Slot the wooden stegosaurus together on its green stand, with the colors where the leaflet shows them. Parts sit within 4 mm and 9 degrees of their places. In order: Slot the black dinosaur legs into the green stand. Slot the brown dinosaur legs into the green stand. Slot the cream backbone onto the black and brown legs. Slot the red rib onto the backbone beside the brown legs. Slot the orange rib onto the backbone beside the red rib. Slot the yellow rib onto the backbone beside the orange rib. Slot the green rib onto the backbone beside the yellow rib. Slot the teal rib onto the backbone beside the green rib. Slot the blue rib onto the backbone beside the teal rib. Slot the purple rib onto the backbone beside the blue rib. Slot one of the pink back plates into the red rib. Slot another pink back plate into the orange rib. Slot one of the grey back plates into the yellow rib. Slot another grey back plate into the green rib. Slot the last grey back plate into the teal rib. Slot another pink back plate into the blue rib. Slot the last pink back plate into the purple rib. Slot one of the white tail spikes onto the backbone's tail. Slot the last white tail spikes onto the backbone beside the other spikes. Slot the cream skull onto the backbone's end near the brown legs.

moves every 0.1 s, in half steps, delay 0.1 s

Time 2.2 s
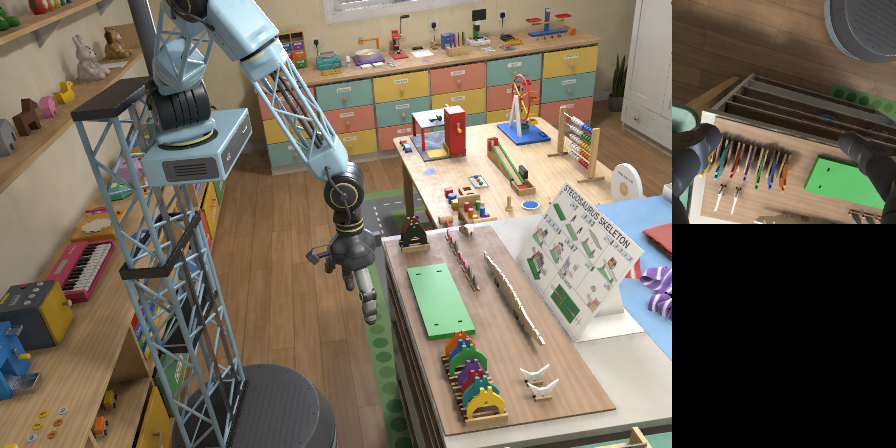C529 R492690511500600500464500593105t500433676i530625657m500561678r470625657e439518520

R582480580500474500500t500501500i500499501m500492500r500499501
R579480585500474500500t500511500i500494505m500475498r500494505
R574482589502474500500t500499499i500500501m500501500r500500501
R572482591502474500500t500502499i500502499r500502499
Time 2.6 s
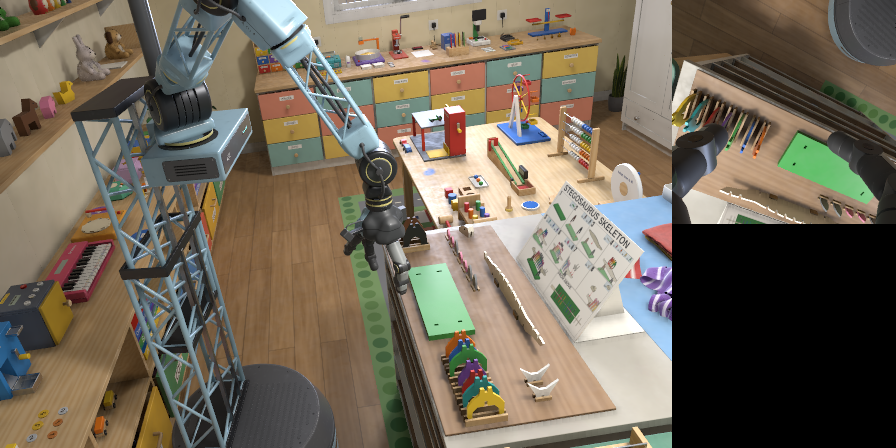C529 R509686528500600500448500585082t500440676i530622659m500546677r470622659e448518528

R567482595500474500500t500503500m500510501
R566482597500474500500t500501500m500505500
R560484600500474500500
R556486601500476500500
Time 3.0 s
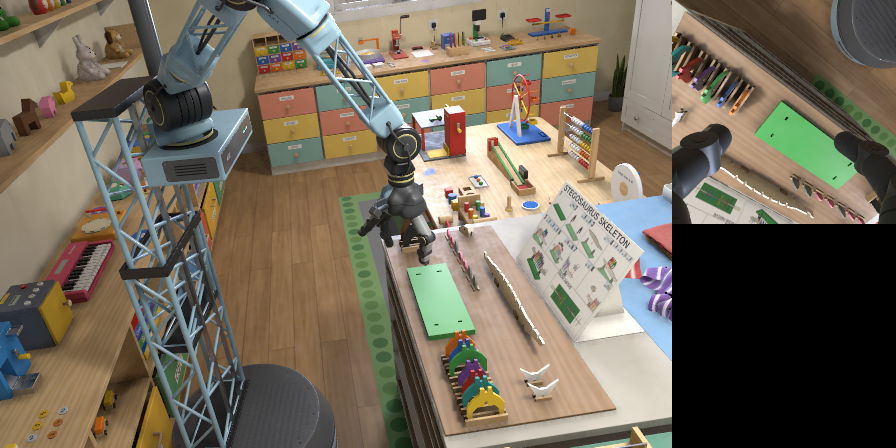C529 R522683547499600500433500574094t500440676i530623658m500558678r470623658e457518536

R551486605500476498500
R550486607501474498500i500502498r500502498
R544488611502474500500
R539490608500476500500
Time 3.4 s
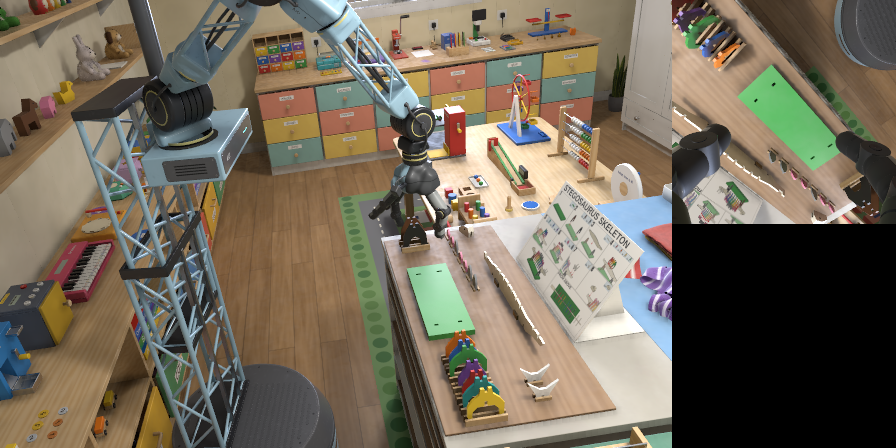C529 R532680568500600500421500561095t500440676i530623659m500558678r470623659e465518545

R534490611500476500500
R531490614500476500500
R527490615500476500500
R522490614500476500500
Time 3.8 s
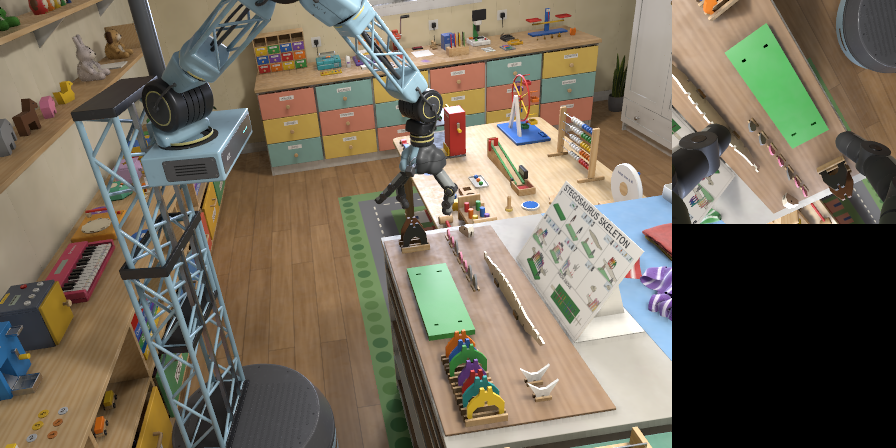C529 R539678591500600500412500547095t500440676i530623659m500558678r470623659e473519556

R517492615502474500500e532510546
R513492616502474500500e530512546
R508492615500476500500e531512550
R504494616500478500500
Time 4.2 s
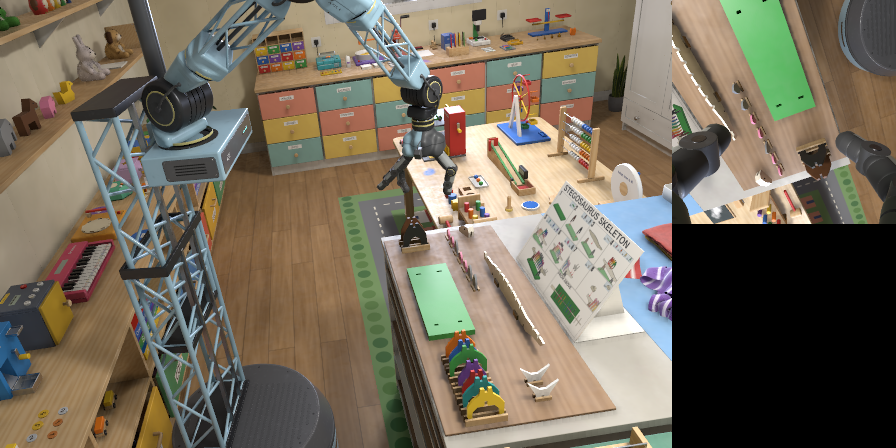C529 R542676614500600500405500531095t500440676i530623659m500558678r470623659e480522566

R497496618500476500500
R492496617502476500500
R488494618502476500500
R488494616500476500500
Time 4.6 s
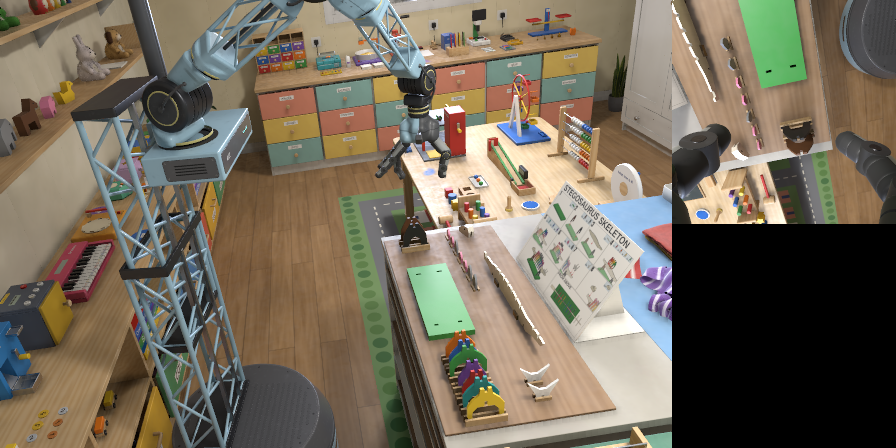C529 R540675638500600500401500515095t500440676i530623659m500558678r470623659e485523579

R486496615500476500500
R484498615500476500500
R481498606500480500500
R484498593502482500500
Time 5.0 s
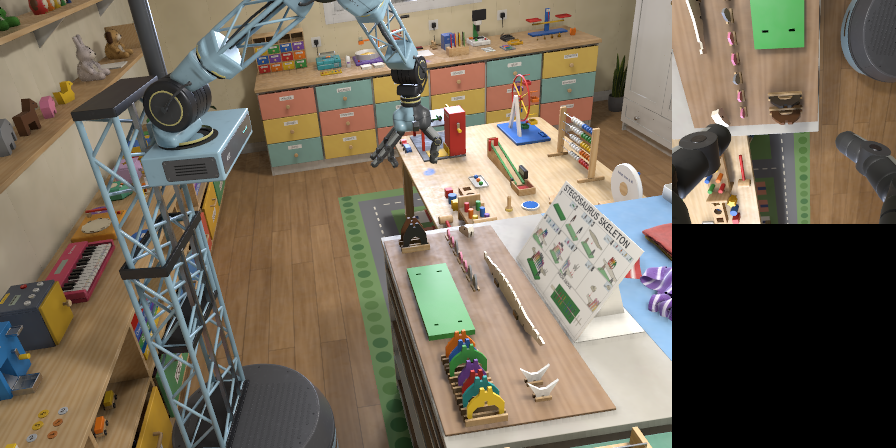C529 R537675661499600499400499498095t500440676i530623659m500558678r470623659e490526592

R488498569502486500500
R491498546500490500500
R496498524
R499500511
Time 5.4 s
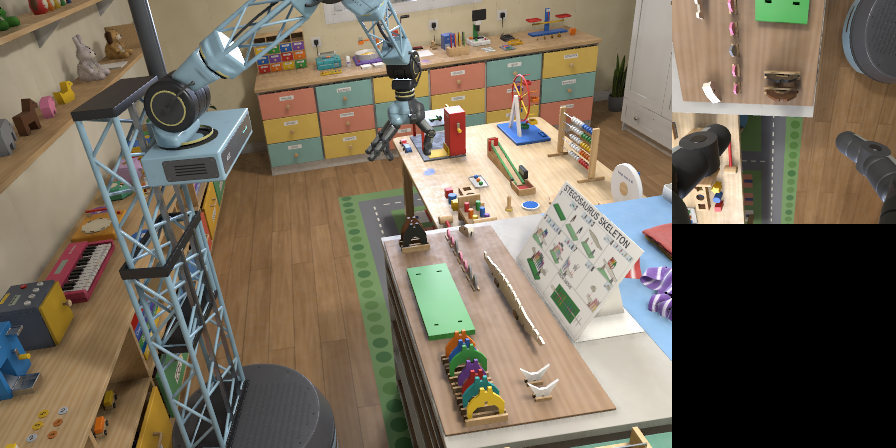C529 R536675672499600499400499491095t500440676i530623659m500558678r470623659e491527599

hold
hold
hold
R498502500e500506492
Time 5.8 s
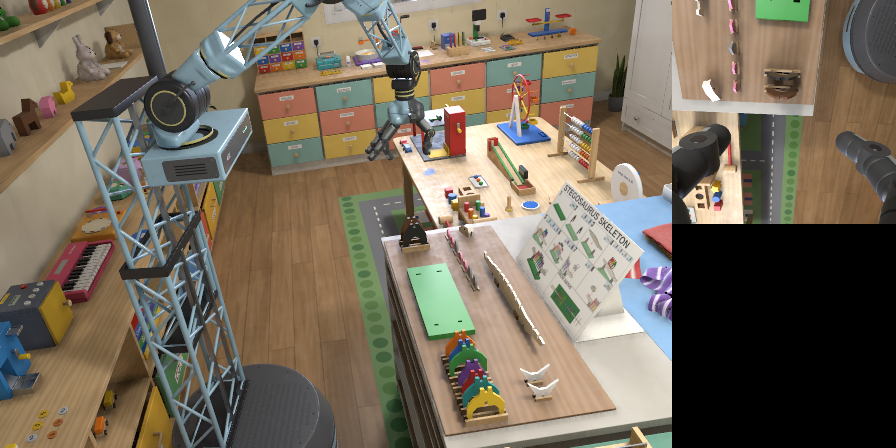C529 R536675672499600500400499491095t500440676i530623659m500558678r470623659e491528599

R498510500e500514494
R500522498e501524496
R501534498e500532498
R500544500e500542500
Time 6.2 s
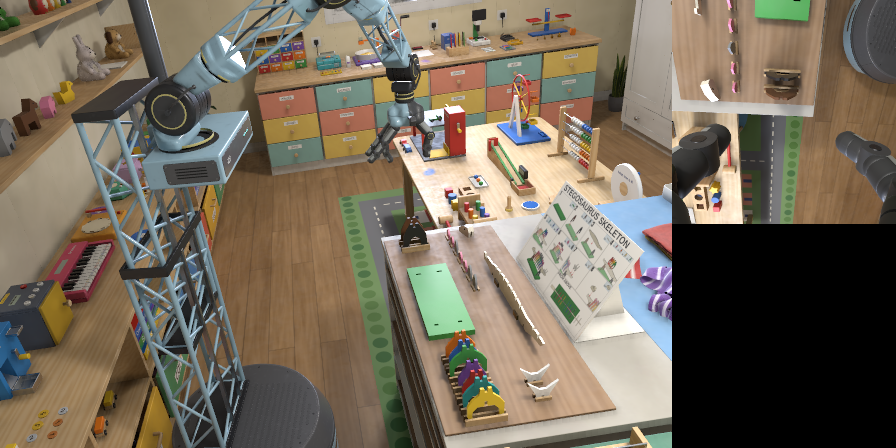C529 R536679672500600500400500491095t500440676i530623659m500558678r470623659e492532598

R500554500e502548501
R500552500e502548501
R500550500e502546500
R500542500e498542499
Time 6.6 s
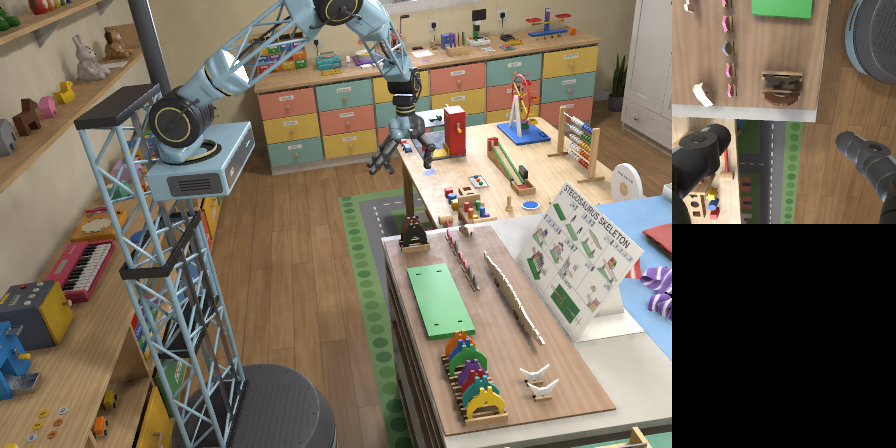C529 R536689672499600500400499491095t500440676i530623659m500558678r470623659e492542598

R498544500e498544500
R500546500e498544500
R500548500e500546500
R500544500e500544498
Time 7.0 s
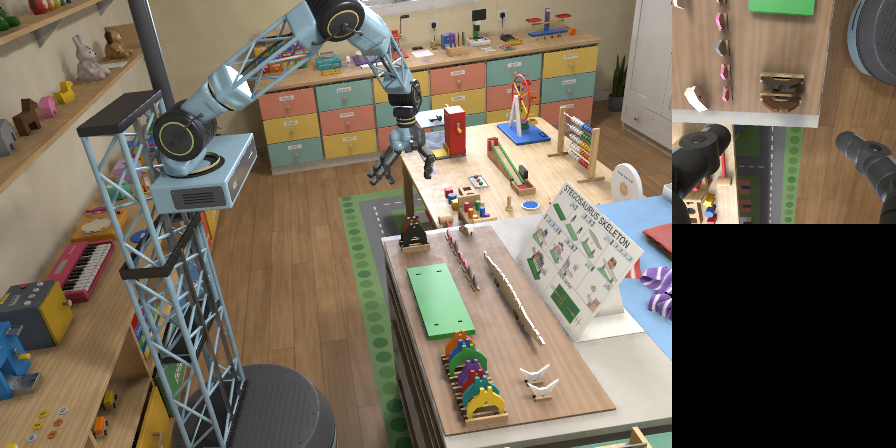C529 R536699672500600500400499491095t500440676i530623659m500558678r470623659e492551599

R500544500e500544498
R500544500e500544498
R500546500e500544498
R500542500e498542499
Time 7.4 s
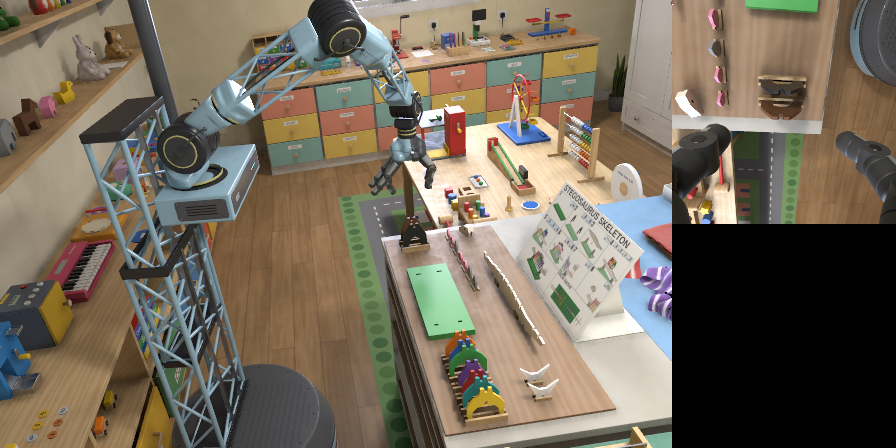C529 R536708672499600500400499491095t500440676i530623659m500558678r470623659e492560598

R500542500e498542499
R500544500e498544499
R500548500e500546498
R500546498e500546498
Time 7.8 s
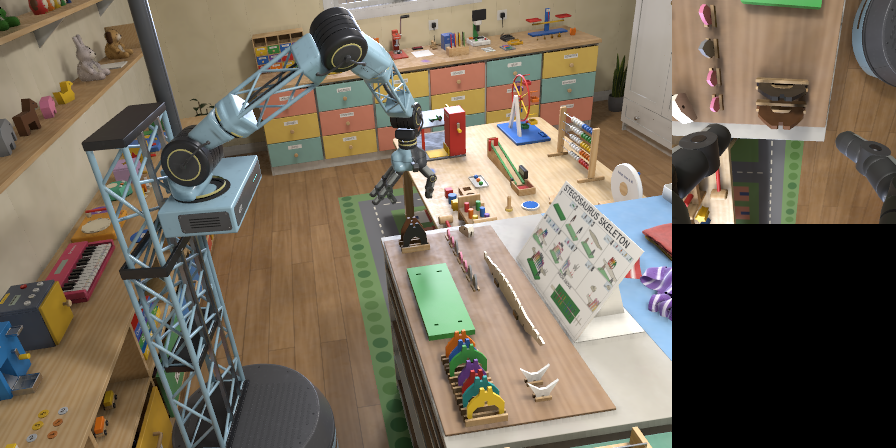C529 R536717672500600500400499491095t500440676i530623659m500558678r470623659e492570599

R500544500e500544498
R498540500e498540499
R500532500e495536497
R500520500e495524497
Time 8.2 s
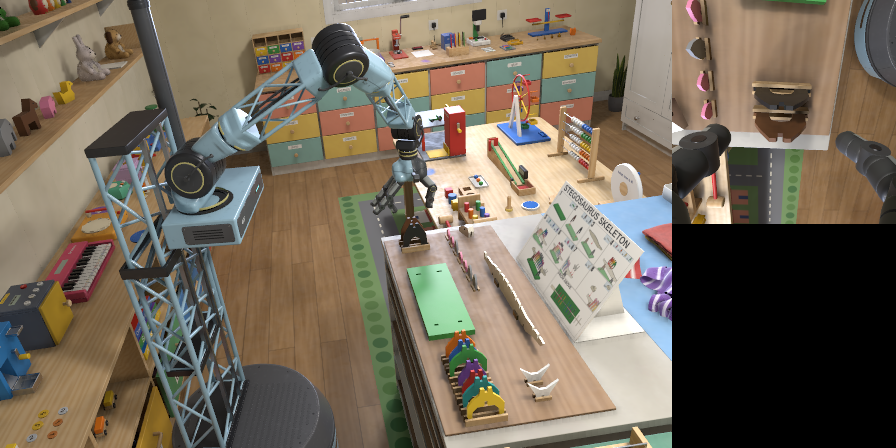C529 R536725672500600500400499491095t500440676i530623659m500558678r470623659e492578598

hold
hold
R500506498
R501522496
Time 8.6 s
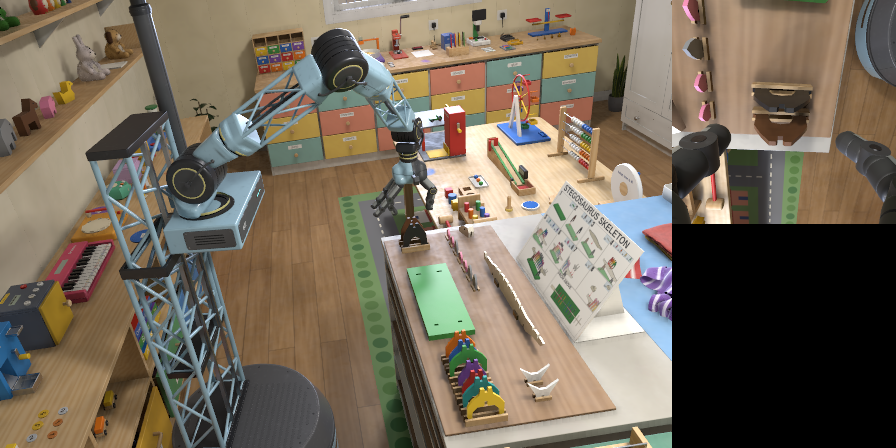C529 R536726672500600500400500491095t500440676i530623659m500558678r470623659e491579598

R502542493
R502562491501498498500
R501572489
R502572491
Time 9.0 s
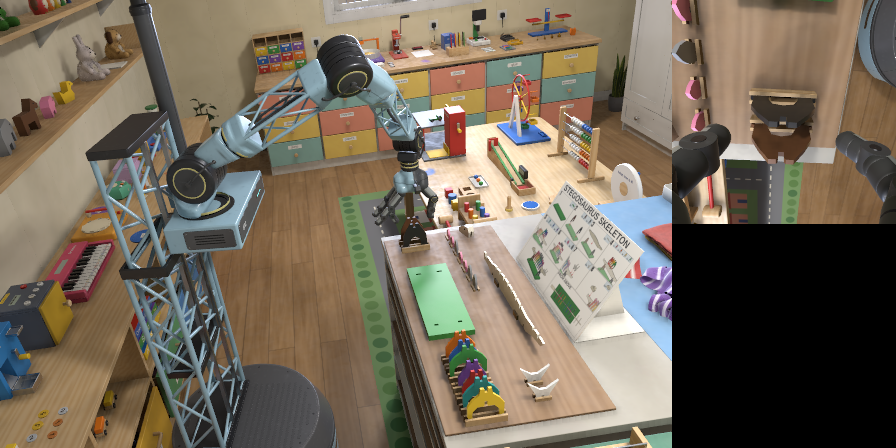C529 R536737670500600500400500490095t500440676i530623659m500558678r470623659e495585600

R503566495
R500560498
R500552498
R500538500
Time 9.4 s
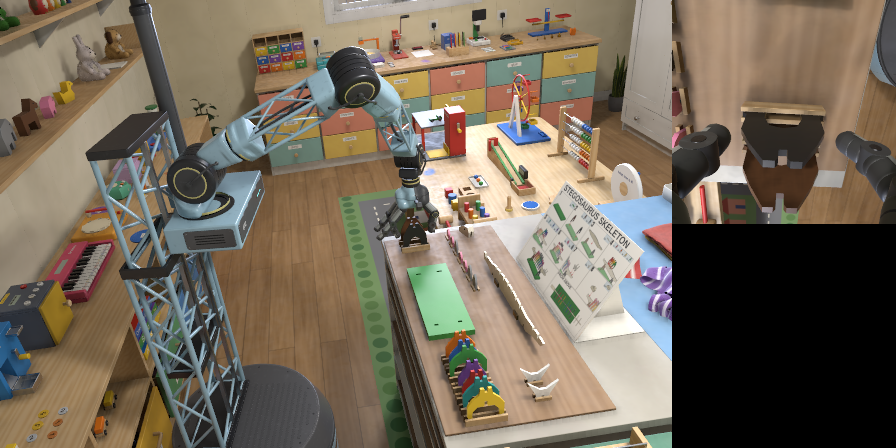C529 R536749670500600500400500490095t500440676i530623659m500558678r470623659e499593603

R500526500
R500512500
hold
hold
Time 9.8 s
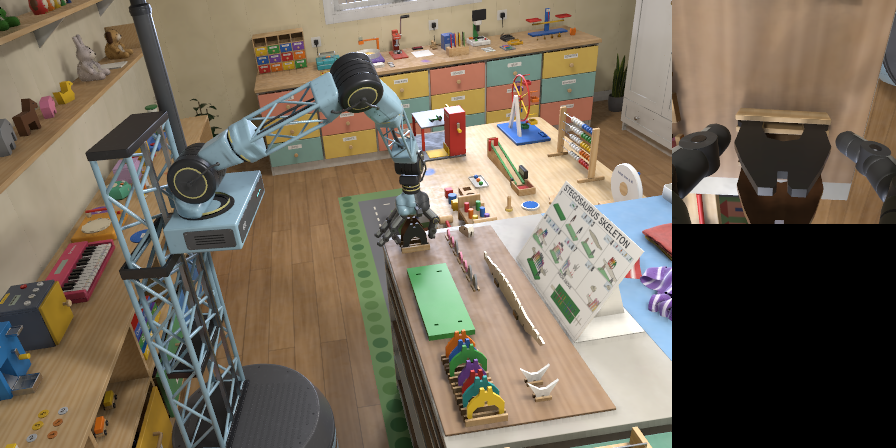C529 R536753670500600500400500490095t500440676i530623659m500558678r470623659e500595604

Rt500503500i500502498m500497500r500502498
Rt500505500m500495500
hold
Rm500495500
Rt500502500m500495500
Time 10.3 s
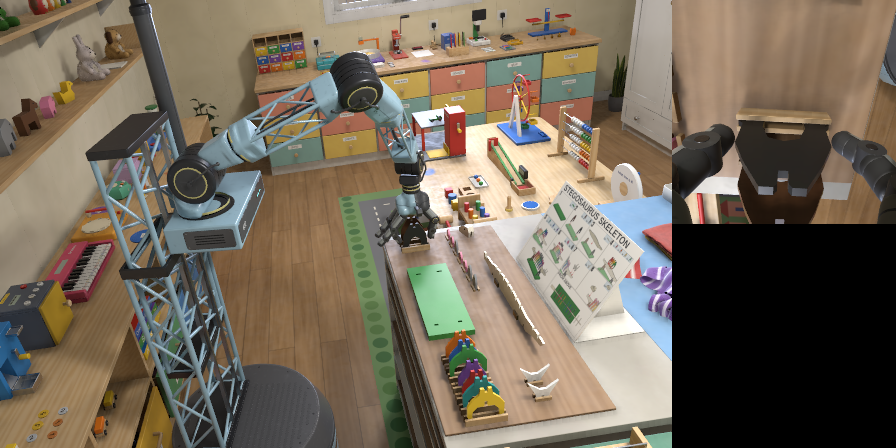C529 R536753670501600500400501490086t500444676i530622660m500553678r470622660e500595604

Rm500495500
Rt500504500m500495500
Rt500505500m500495500
Rt500505500m500495500
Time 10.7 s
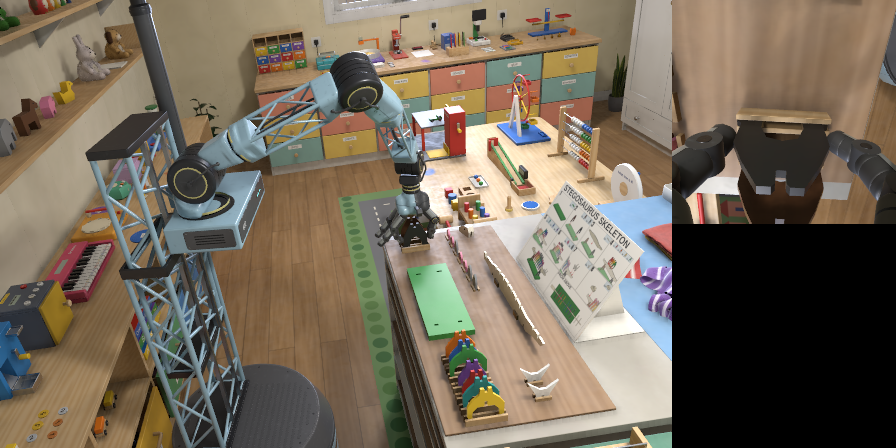C529 R536753670501600500400501490078t500446676i530621660m500548678r470621660e500595604

Rt500503500i500502498m500494500r500502498
Rt500511499i500499501m500482497r500499501
Rt500519498i500496504m500471494r500496504
R500490500t500521497i500493506m500470493r500493506
R500470500t500523497i500492506m500468493r500492506
R501458487498502500500t500522497i500492506r500492506e487474483
R503464464494502500500i500493505r500493505e487474481
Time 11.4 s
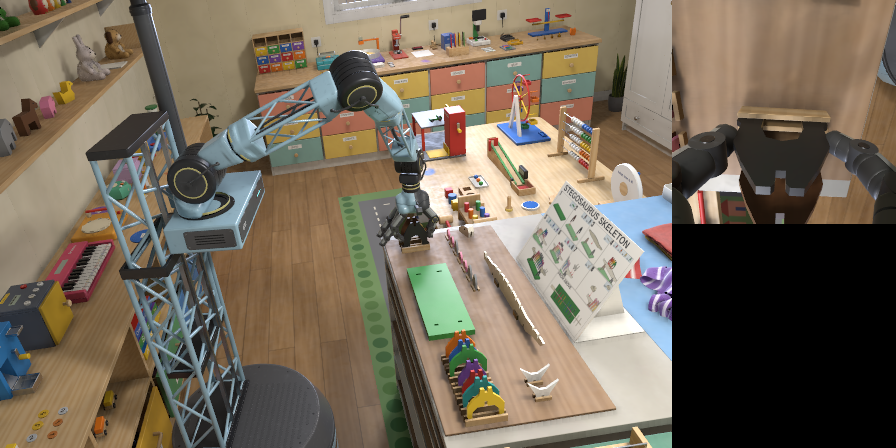C529 R536749670501600500400501490075t500448676i530614666m500546678r470614666e498592602

R508478434487502499500i500494504r500494504e487476481
R513486410481500499500
R514490393479502499500
R517490386477502500500i500497501r500497502
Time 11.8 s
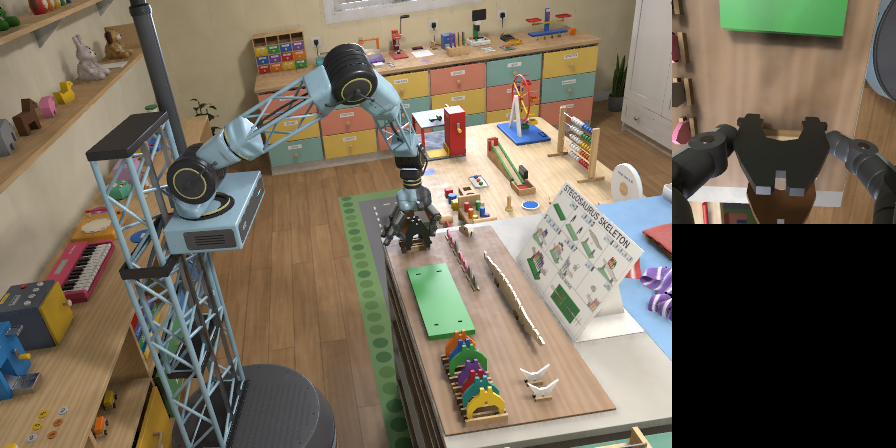C529 R538745655501600491400501491075t500448676i530607671m500546678r470607671e495587599

R514492393479502499500
R513494410481502499500i500496502
R509498436485502498500i500494503r500500499
R503508464
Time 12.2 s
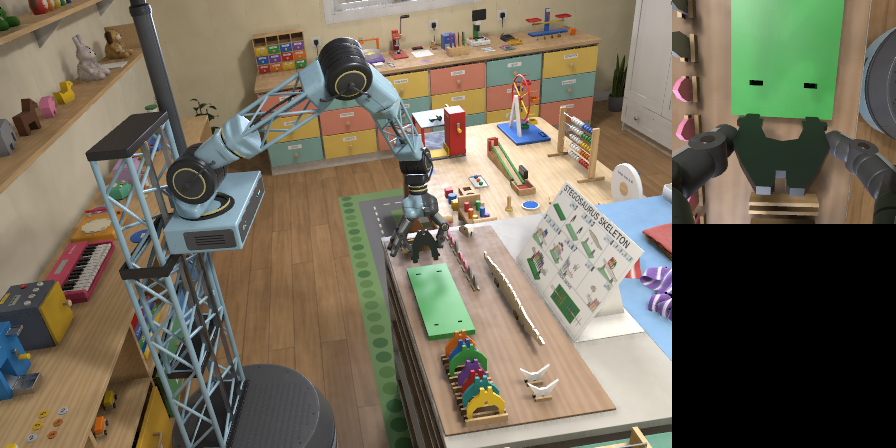C529 R541743635502598478400500493075t500448676i530603673m500546678r470604672e494584596

R501512487496500499500i500495502r500499500
Ri500496502r500494503
R500502500498500500500
hold
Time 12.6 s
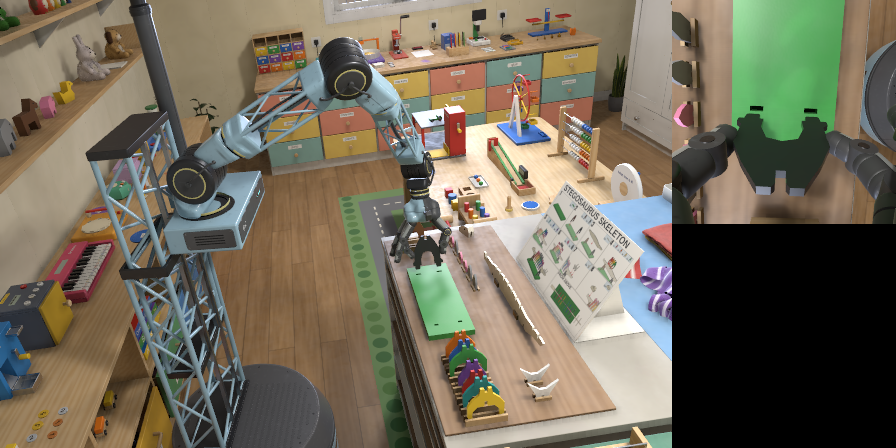C529 R541745632503597475400501493075t500448676i530597676m500546678r470601674e494584597

Ri500498500r500496502
hold
R500504498
R499508494500498500500
R498510492
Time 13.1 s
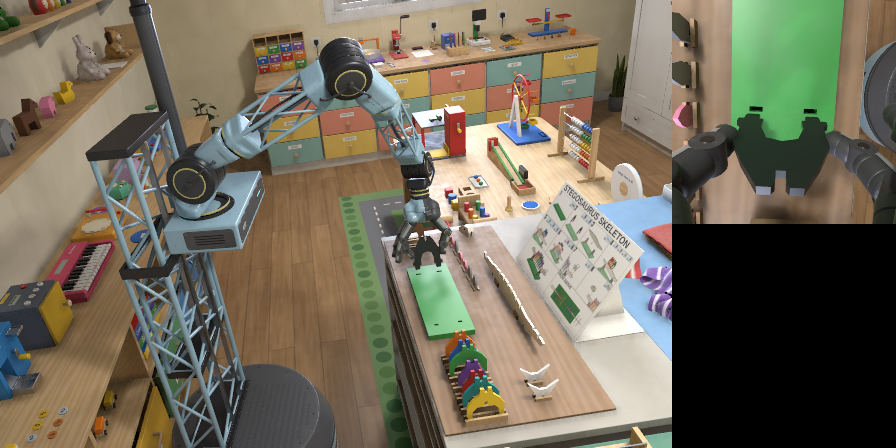C529 R541745632502597475400500493075t500448676i530594676m500546678r470596676e494585597

R499508494
R499508496
R500510498
R500508500e504508493
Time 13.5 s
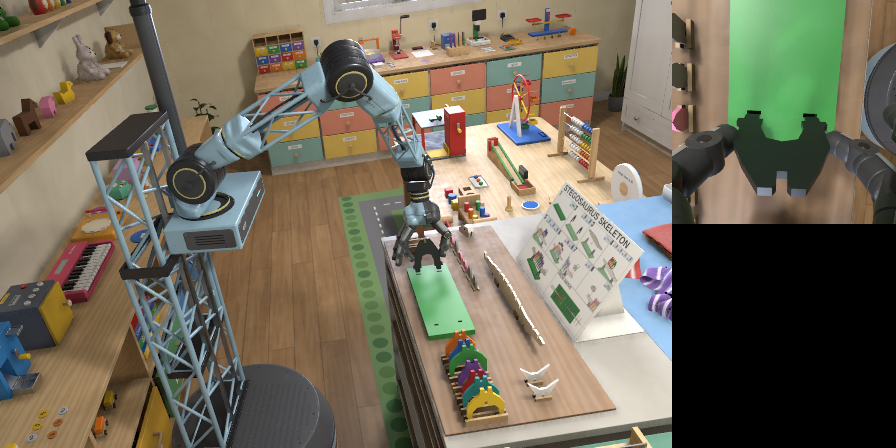C529 R541747631502597475400500492075t500448676i530594676m500546678r470596676e495586597

R500506502e505506495
R499502504
R500502506502500500500
R499502502508500500500
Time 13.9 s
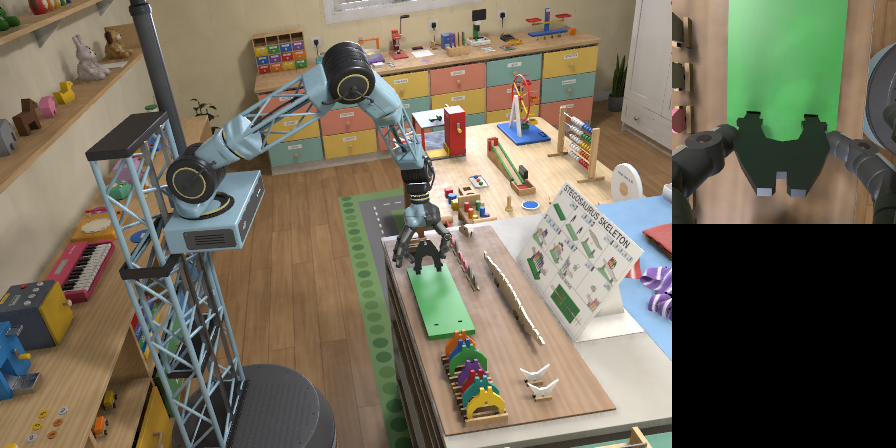C529 R541748631502597475400500492075t500448676i530594676m500546678r470596676e496587597

R500502494515500500500
R501502487517500502500
R500502485519500501500
R500506485519500501500
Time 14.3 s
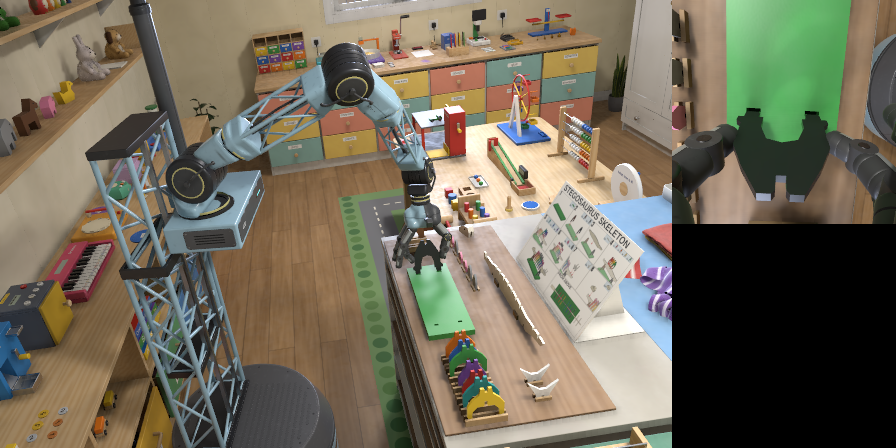C529 R541748630502599484400500492075t500448676i530594676m500546678r470596676e495587588

R500508484519500501500
R501512487516500500500
R501514487515500500500
R500500506498500500500
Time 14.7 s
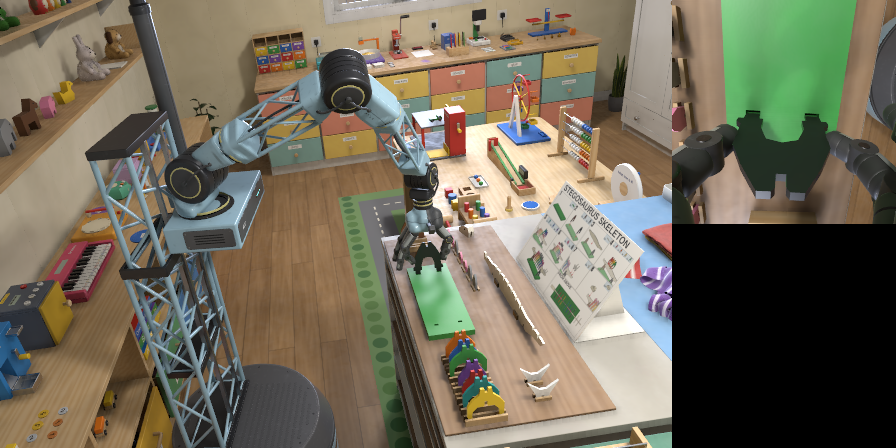C529 R541749628501600495400501492075t500448676i530594676m500546678r470596676e493588578

hold
hold
hold
hold
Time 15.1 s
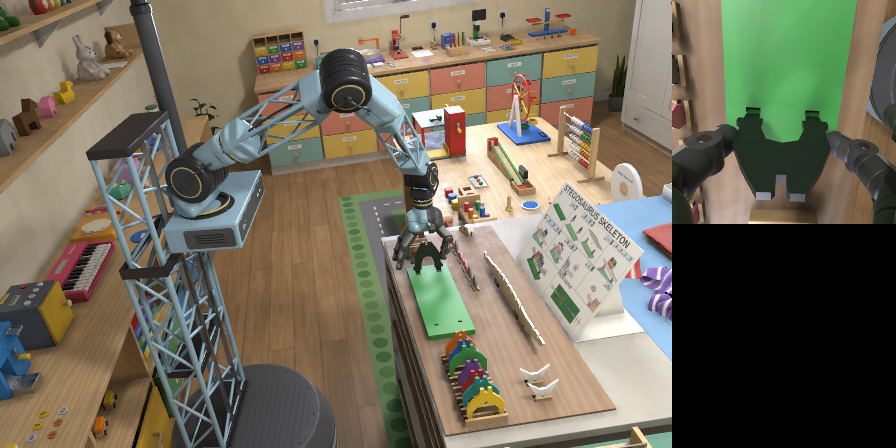C529 R541748629501600493400500492075t500448676i530594676m500546678r470596676e494588581

hold
R499496504498500499500
R499490504491500498500
R499486511487500497500
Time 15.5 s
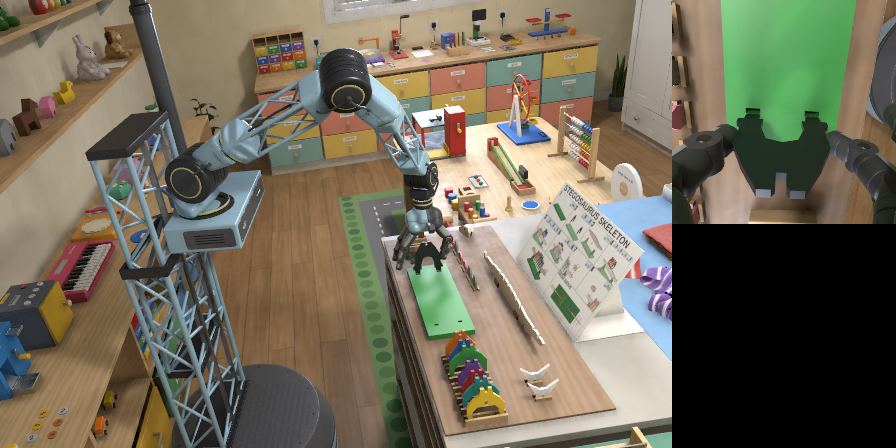C529 R541748629501600492400501492075t500448676i530594676m500546678r470596676e493586583

R498488515485500498500
R498490509485500500500
R500492506487500499500
hold
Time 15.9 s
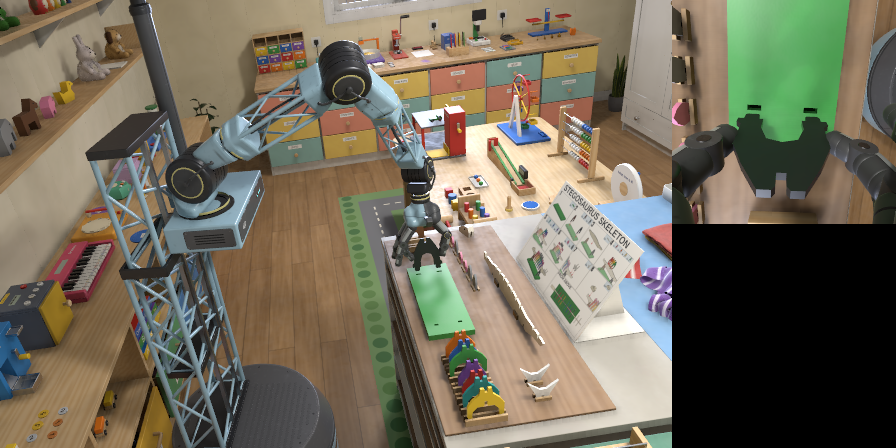C529 R541746631502598483400501492075t500448676i530594676m500546678r470596676e494584592

R500498502
hold
hold
hold
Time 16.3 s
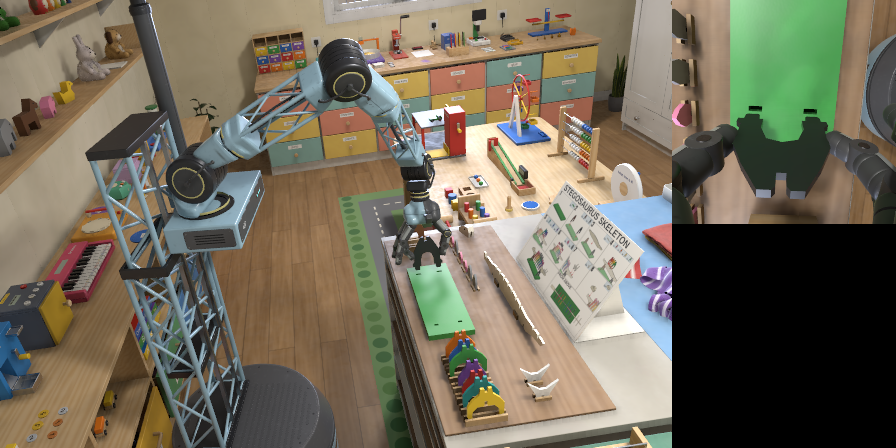C529 R541745631503598481400501492075t500448676i530594676m500546678r470596676e494584593

hold
hold
R500504500496500501500
R500510498494500501500
R502512500492500502500
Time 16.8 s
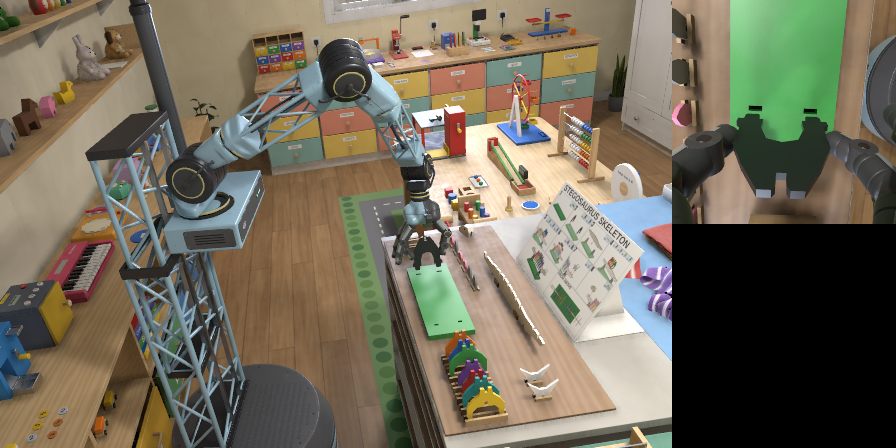C529 R541746631502598479400501492075t500448676i530594676m500546678r470596676e494585594

R501512498
R500510498
R498508499
R499506502
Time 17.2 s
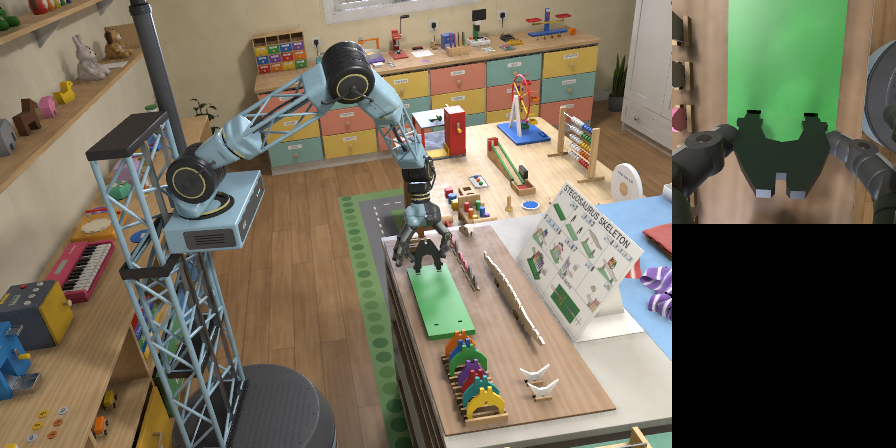C529 R541748631502597476400500492075t500448676i530594676m500546678r470596676e496587596

R500504506
R500502506502500500500
R500502502506500500500
R501502496513500501500
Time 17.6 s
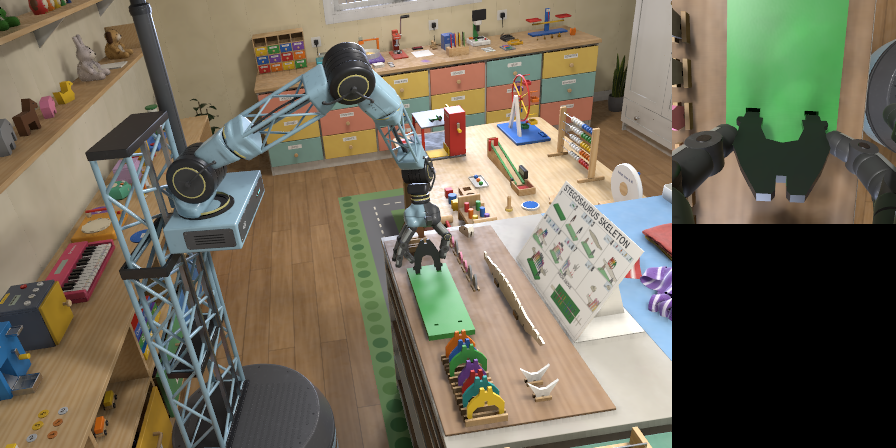C529 R541749632502597477400500492075t500448676i530594676m500546678r470596676e496587595

R500502490517500502500
R500502485519500501500
R500506485521498501500
R500510484519500501500
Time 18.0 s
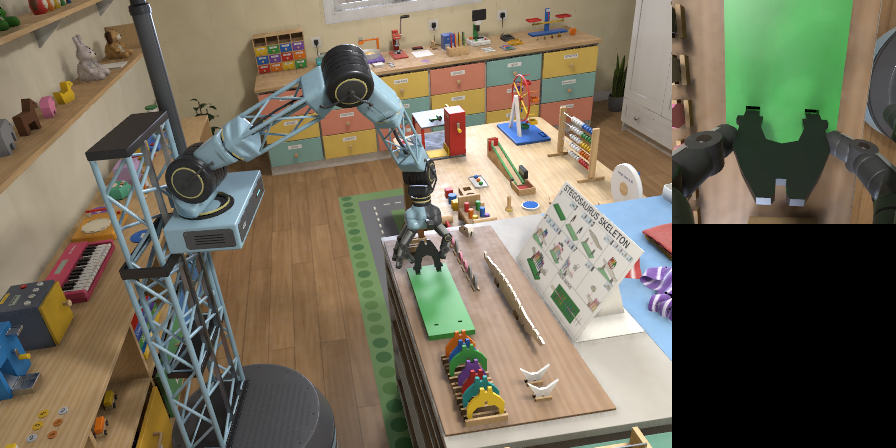C529 R541749630501599488400500492075t500448676i530594676m500546678r470596676e494587585

R500512484517500502500
R500500500500500500500
hold
hold
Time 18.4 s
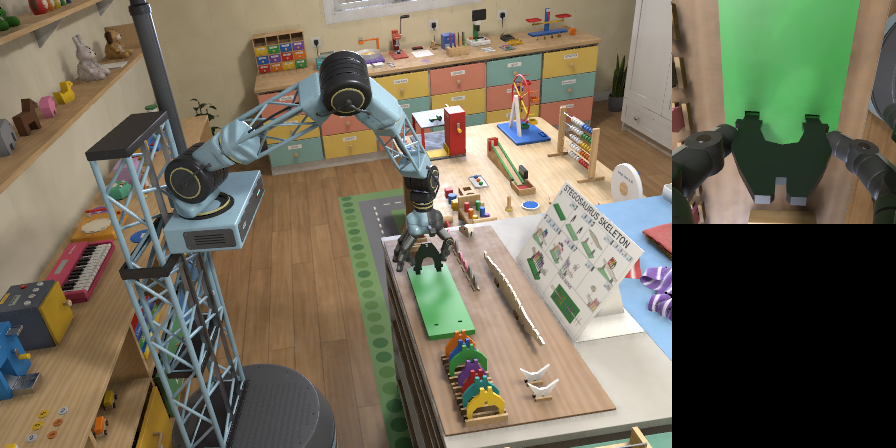C529 R541749629501600494400500492075t500448676i530594676m500546678r470596676e494587582

hold
hold
hold
R500494508494500500500
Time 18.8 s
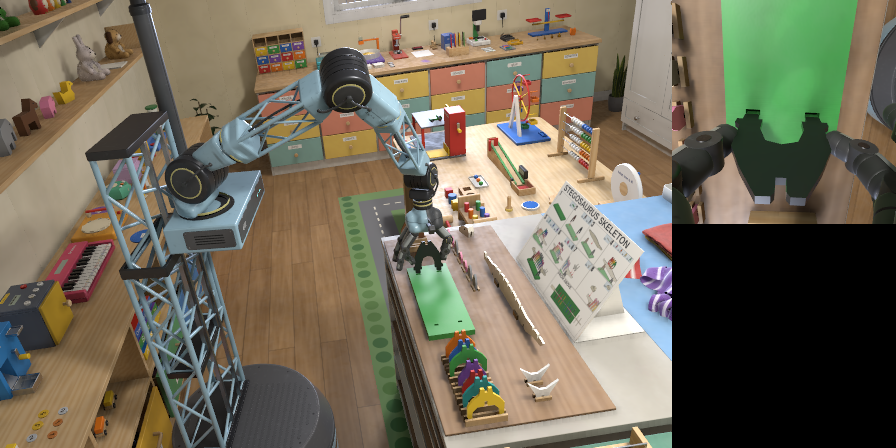C529 R541749629501600493400500492075t500448676i530594676m500546678r470596676e494587582

R500490510487500499500
R500488516484500500500
R498490517484500500500
R499490513485500500500
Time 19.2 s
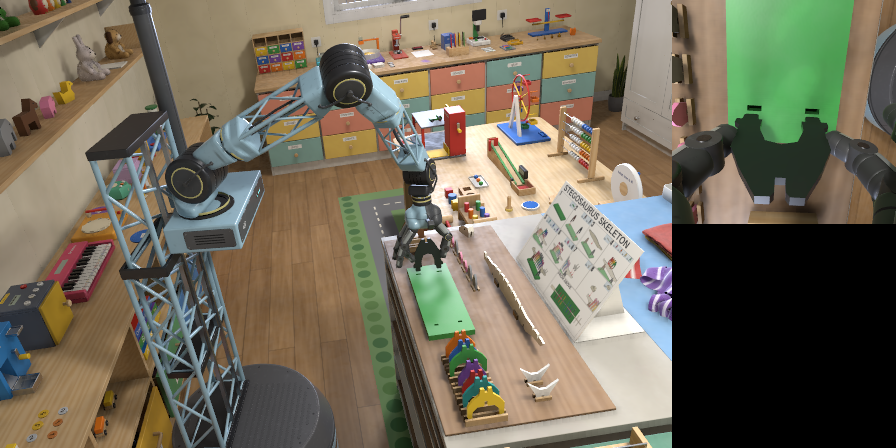C529 R541747632501599485400500492074t500448676i530594676m500546678r470596676e494586591

R499492511487500499500
hold
hold
hold
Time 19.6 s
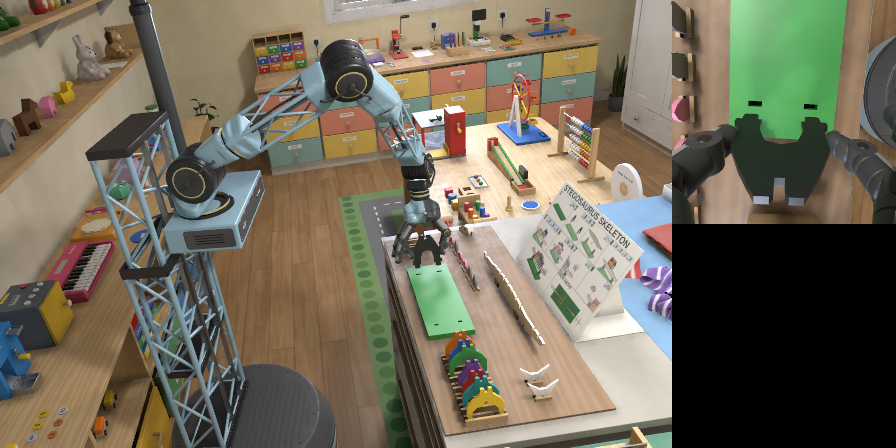C529 R541746633502598478400500492074t500448676i530594676m500546678r470596676e495585596

hold
hold
R500500498
R499502494
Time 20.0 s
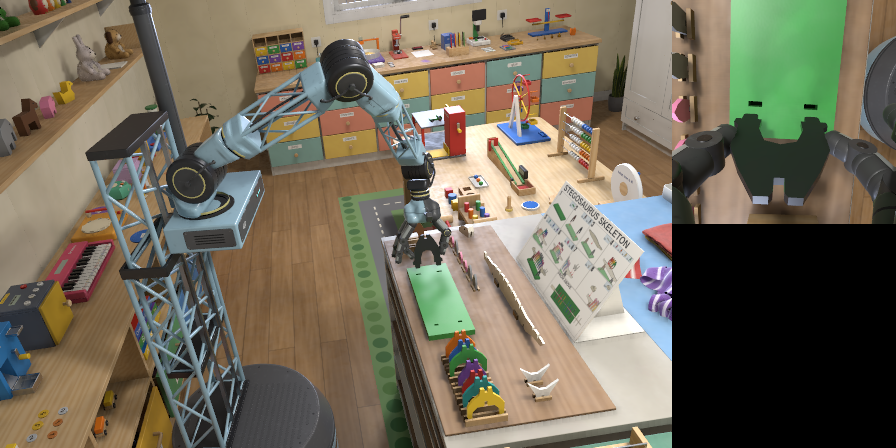C529 R541746633502598478400500492073t500449676i530594676m500545678r470596676e495585596

R500506492
R500506490
R499506488
R499506488
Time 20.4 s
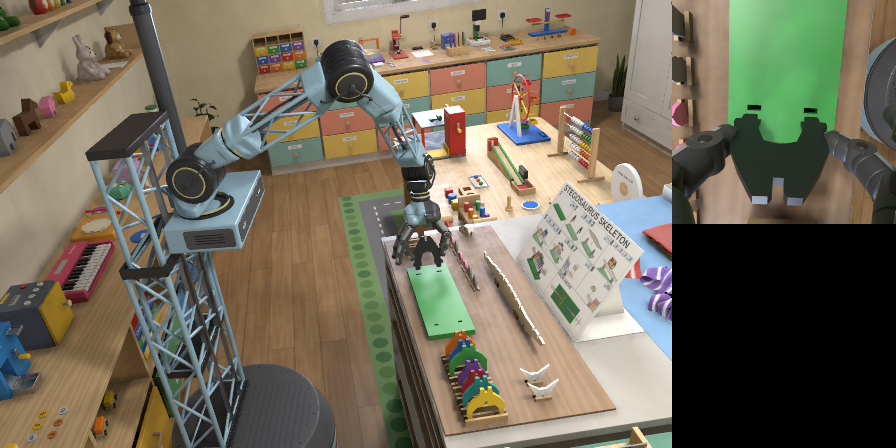C529 R541747631501598478400500492073t500449676i530594676m500545678r470596676e495586595

R500506490
R500508494
R499508496
R500508498
